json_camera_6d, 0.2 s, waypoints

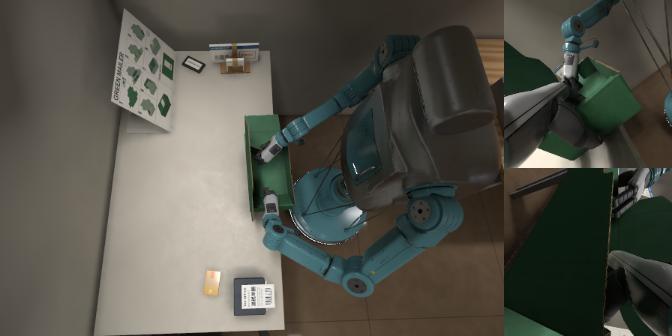R 20 -59 1278, -58 -3 81, -48 82 -31, 0, tips 13 35 106, 22 48 106, 6 48 65. L 72 144 1204, -4 12 99, 10 99 -11, 55, tips 16 -16 124, 21 -84 125, 4 -88 125. Base. Camera 1218, 3 -32 -95
{"right": {"position": [0.020, -0.059, 1.278], "rotation": [0.661, 0.566, 0.492, -0.476, 0.824, -0.308], "gripper": 0.000, "thumb": [0.013, 0.035, 0.106], "index": [0.022, 0.048, 0.106], "middle": [0.006, 0.048, 0.065]}, "left": {"position": [0.072, 0.144, 1.204], "rotation": [0.994, -0.091, 0.054, 0.097, 0.989, -0.111], "gripper": 0.055, "thumb": [0.016, -0.016, 0.124], "index": [0.021, -0.084, 0.125], "middle": [0.004, -0.088, 0.125]}, "base": [0.000, 0.000, 0.000]}

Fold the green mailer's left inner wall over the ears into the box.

{"right": {"position": [0.023, -0.056, 1.287], "rotation": [0.667, 0.563, 0.488, -0.474, 0.826, -0.306], "gripper": 0.000, "thumb": [0.018, 0.044, 0.101], "index": [0.021, 0.044, 0.103], "middle": [0.006, 0.046, 0.064]}, "left": {"position": [0.069, 0.143, 1.213], "rotation": [0.993, -0.098, 0.062, 0.108, 0.979, -0.170], "gripper": 0.039, "thumb": [0.016, -0.020, 0.124], "index": [0.021, -0.078, 0.125], "middle": [0.004, -0.084, 0.125]}, "base": [0.000, 0.000, 0.000]}
